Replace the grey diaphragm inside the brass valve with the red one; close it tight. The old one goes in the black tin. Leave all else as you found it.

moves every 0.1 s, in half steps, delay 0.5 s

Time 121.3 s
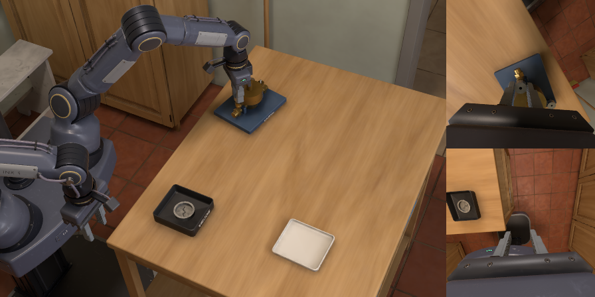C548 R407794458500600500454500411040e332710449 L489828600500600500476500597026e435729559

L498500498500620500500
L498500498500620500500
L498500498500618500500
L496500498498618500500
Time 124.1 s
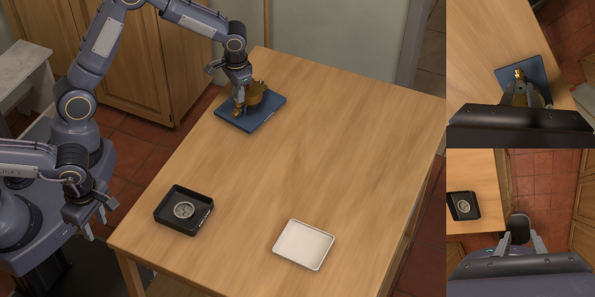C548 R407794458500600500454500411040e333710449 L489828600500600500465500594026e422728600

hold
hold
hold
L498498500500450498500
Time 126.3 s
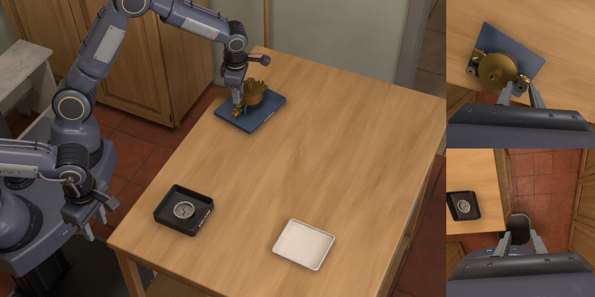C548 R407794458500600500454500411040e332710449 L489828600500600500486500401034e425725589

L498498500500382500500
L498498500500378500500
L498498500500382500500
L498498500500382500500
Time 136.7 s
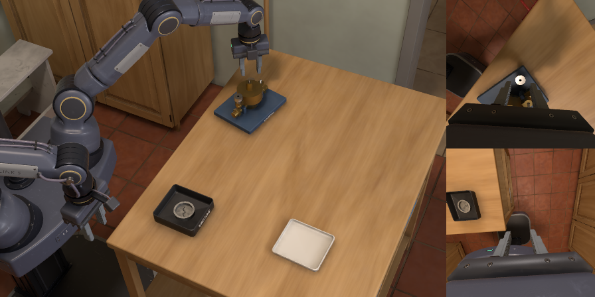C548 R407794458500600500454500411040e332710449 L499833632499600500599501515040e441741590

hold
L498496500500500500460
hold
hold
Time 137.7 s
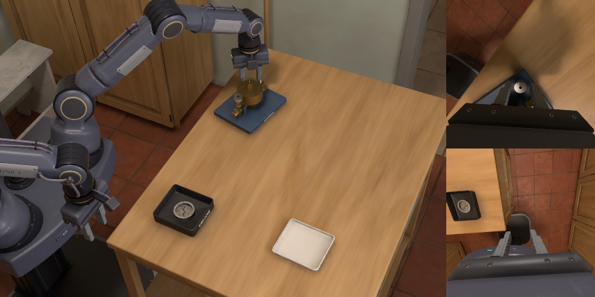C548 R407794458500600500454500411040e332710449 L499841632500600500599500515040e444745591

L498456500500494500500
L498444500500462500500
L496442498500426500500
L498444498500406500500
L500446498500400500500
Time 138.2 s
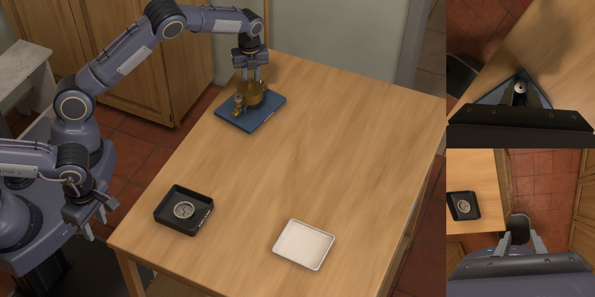C548 R407794458500600500454500411040e332710449 L499841632500600500599500515026e444745591

L503452494500396500500
L505460488500398500500
L512472479500394500500
L517482470500394500500
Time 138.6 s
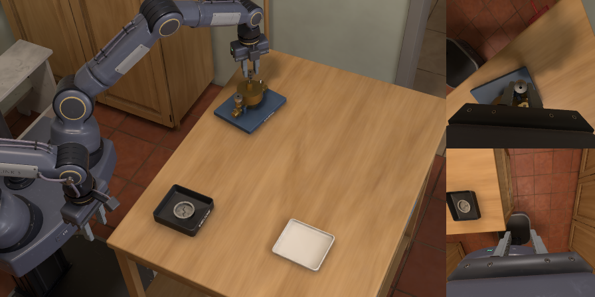C548 R407794458500600500454500411040e332710449 L499831632500600500590500543026e441741588

L522490464500398500500
L524494464500404500500
L517498472500428500500e519520466
L508500481500456500500e529534453
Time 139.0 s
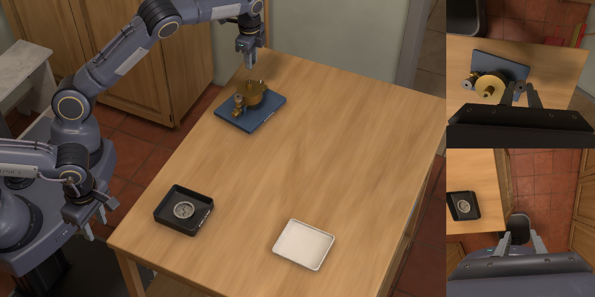C548 R407794458500600500454500411040e332710449 L500822631500600500546500589026e441739583

L503498488500474500500e529538455
L503496494e516522475
hold
hold
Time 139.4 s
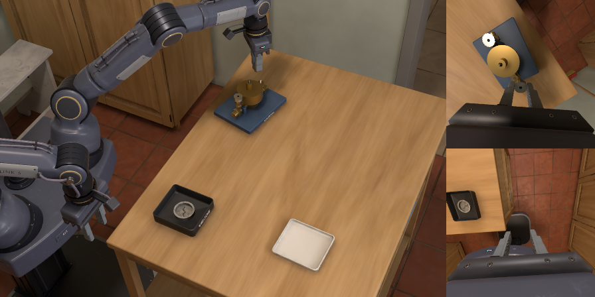C548 R407794458500600500454500411040e332710449 L505819623500600500463500593026e445741577

hold
hold
hold
hold
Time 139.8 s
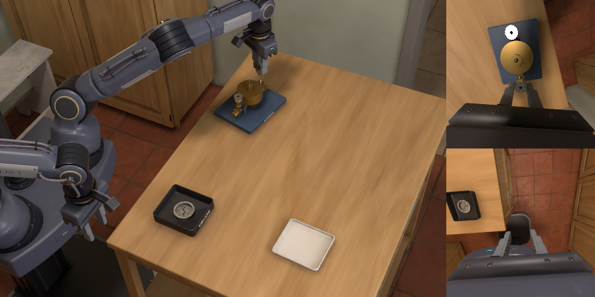C548 R407794458500600500454500411040e332710449 L506819621500600500443500582026e449747569

hold
L498510500
L498522500
L498524500
L498520500
L496510500
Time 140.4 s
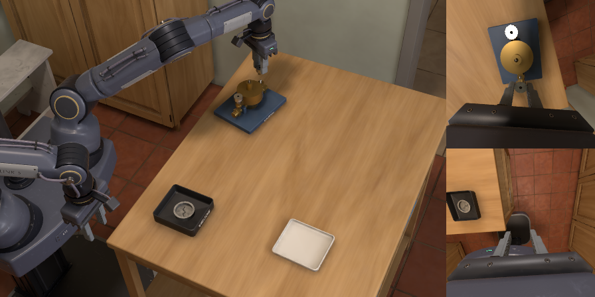C548 R407794458500600500454500411040e332710449 L507819621500600500443500582026e450747569

hold
hold
hold
hold
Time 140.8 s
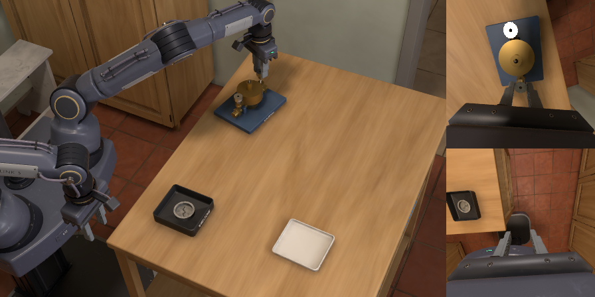C548 R407794458500600500454500411040e332710449 L507823621500600500443500582026e450748569

L498498500
L498500500
L498504498
L498506498
L498506500
L498506500
L498506500
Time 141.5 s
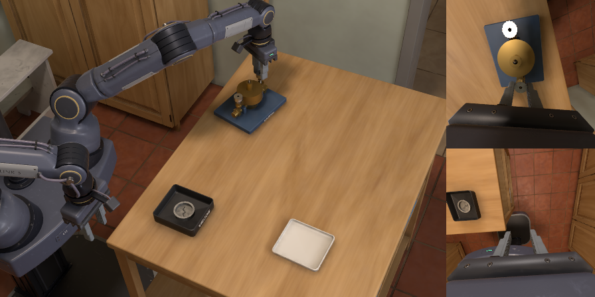C548 R407794458500600500454500411040e332710449 L507825621500600500443500582026e451749568

L496508500
L496506500
hold
L498498500
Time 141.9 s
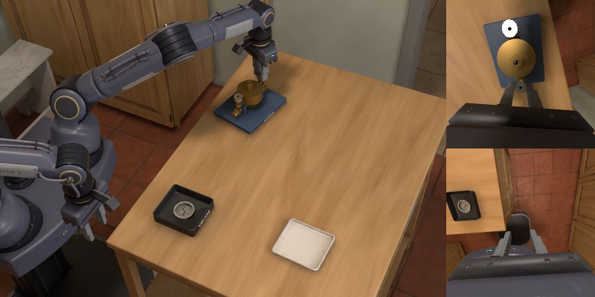C548 R407794458500600500454500411040e332710449 L507826621500600500443500582026e451749568

hold
hold
hold
hold
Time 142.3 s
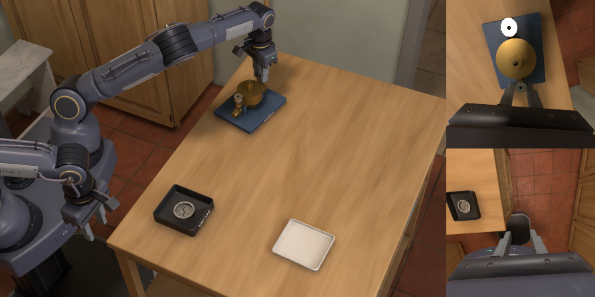C548 R407794458500600500454500411040e332710449 L507828621500600500443500582026e451750568

hold
L498498500500548500500
L498498498500598500500
L498498498500620500500
L498498498500620500500
L496498498500620498500
L496498498500620498500
L496498498500620500500e492490515
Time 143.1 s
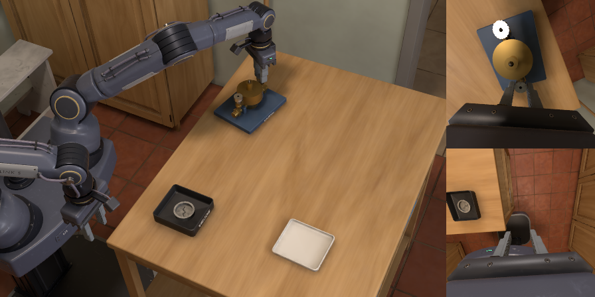C548 R407794458500600500454500411040e332710449 L507828621500600500465500594026e451750569

L496498498500620500500
L496498498500622500500
L496498498500620500500
L496498498500618500500
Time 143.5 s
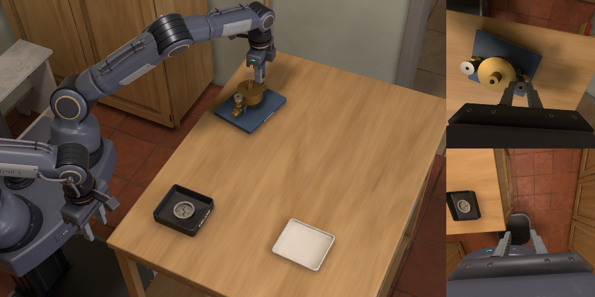C548 R407794458500600500454500411040e332710449 L507828621500600500551500586026e448746573

L496498500500618500500
L496498500500620500500
L496498500500622500500
L496498500500620500500
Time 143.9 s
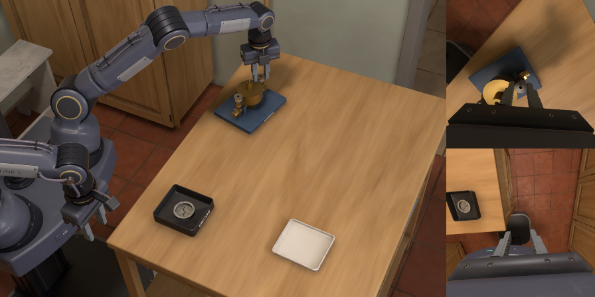C548 R407794458500600500454500411040e333710449 L507828620500600500599500514026e446743577

L496498500500620500500
L496498500500620500500e492498515
L496498500500618500500
L496498500500618500500
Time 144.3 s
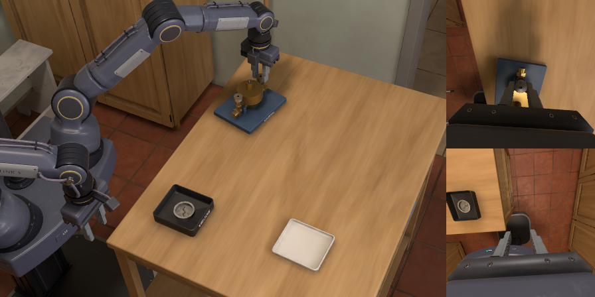C548 R407794458500600500454500411040e333710449 L506828621500600500574500432026e444741583

L496498500500618500500
L496498500500620500500
L496498500500618500500
L498498500500620500500
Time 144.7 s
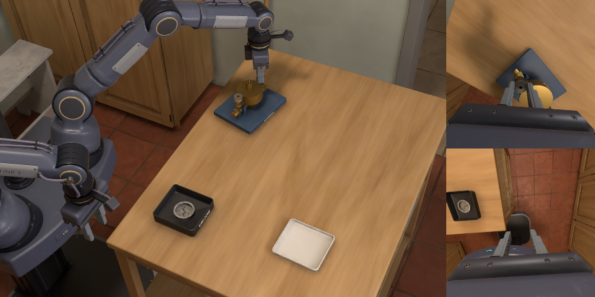C548 R407794458500600500454500411040e332710449 L506828621500600500492500400026e441740587

L498498500500620500500
L498498500500620500500
L498498500500620500500
L498498500500620500500
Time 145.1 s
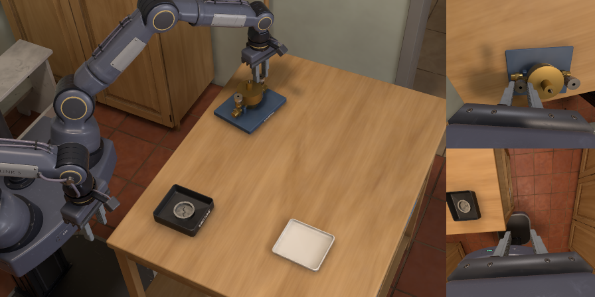C548 R407794458500600500454500411040e332710449 L506828621500600500418500443026e439740592

L498498500500614500500
L498498500500582500500
L498498500500548500500
L498498500500532500500
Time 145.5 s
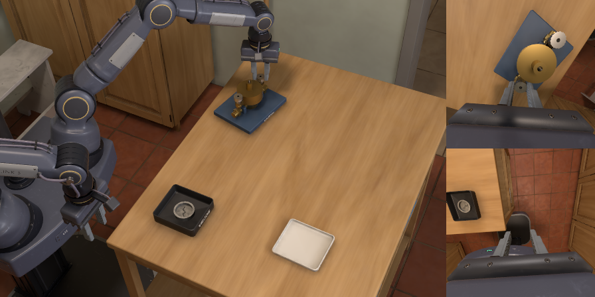C548 R407794458500600500454500411040e332710449 L507828621500600500404500528026e438740597

L498498500500530500500
L496500498500530500500e492508523
L496500498500530500500e483520551
L496500498500530500500e479532568
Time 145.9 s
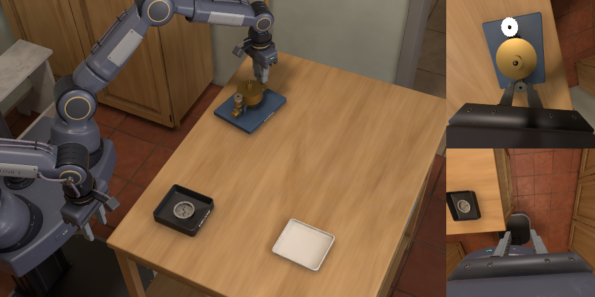C548 R407794458500600500454500411040e332710449 L507828621500600500442500581026e436741600

L496500498500526500510e479542568
L498498500500516500508e488534545
L498498500498506500500
hold
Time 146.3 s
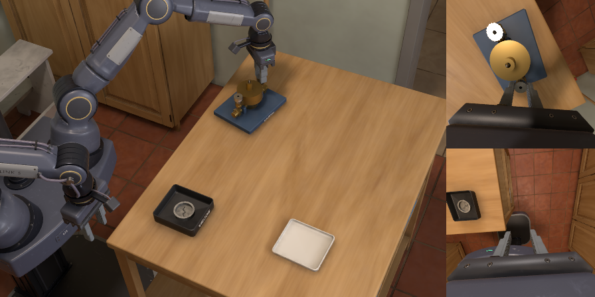C548 R407794458500600500454500411040e333710449 L507828621500600500466500594026e435742603

hold
hold
L496498498500450500500
L494498497500400500500
